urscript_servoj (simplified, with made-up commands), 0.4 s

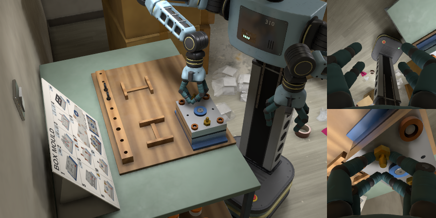R joints 109 44 -111 129 -98 65 155, 404 -81 114, 25 16 -95, -39 92 5, 18, tips 18 -16 130, 19 19 131, -19 7 127, -19 -6 127. L joints 110 66 -90 111 -75 105 -20, 420 279 247, -1 0 -100, 39 -92 0, 61, tips 19 39 131, 19 -39 131, -19 -38 131, -19 38 131. Torso joints 728. Base. Camera 1219 568 1037, -52 -51 -68, -68 73 -4
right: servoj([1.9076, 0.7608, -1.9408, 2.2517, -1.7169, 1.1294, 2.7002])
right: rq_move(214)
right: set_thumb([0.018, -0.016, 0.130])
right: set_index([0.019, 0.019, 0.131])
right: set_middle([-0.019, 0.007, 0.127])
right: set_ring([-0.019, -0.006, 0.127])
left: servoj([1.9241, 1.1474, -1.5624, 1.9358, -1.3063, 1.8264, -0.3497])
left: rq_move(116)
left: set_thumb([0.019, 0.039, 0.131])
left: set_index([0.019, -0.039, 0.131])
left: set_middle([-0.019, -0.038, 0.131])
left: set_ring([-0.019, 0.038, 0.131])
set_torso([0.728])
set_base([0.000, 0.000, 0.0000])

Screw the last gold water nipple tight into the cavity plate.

right: servoj([1.9090, 0.7275, -1.9375, 2.2542, -1.7493, 1.1869, 2.9518])
right: rq_move(247)
right: set_thumb([0.018, -0.013, 0.129])
right: set_index([0.019, 0.013, 0.129])
right: set_middle([-0.019, 0.012, 0.129])
right: set_ring([-0.019, -0.011, 0.129])
left: rq_move(115)
set_base([0.000, 0.000, 0.0004])
